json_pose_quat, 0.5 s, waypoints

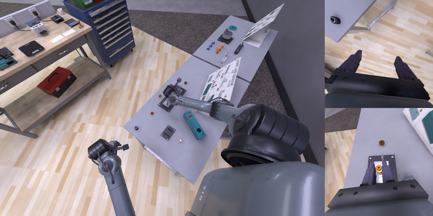R 411 -658 72, 2 -76 -66, -100 -2 0, 21. L 464 -9 147, -1 -5 -100, -56 83 -3, 94. Base. Camera 193 -55 896, 24 -40 -88, -86 -52 0
{"right": {"position": [0.411, -0.658, 0.072], "rotation": [0.290, 0.650, -0.637, 0.297], "gripper": 0.021}, "left": {"position": [0.464, -0.009, 0.147], "rotation": [0.011, 0.292, -0.956, 0.021], "gripper": 0.094}, "base": [0.000, 0.000, 0.000]}

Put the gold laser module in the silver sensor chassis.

{"right": {"position": [0.411, -0.656, 0.065], "rotation": [0.294, 0.650, -0.635, 0.295], "gripper": 0.000}}
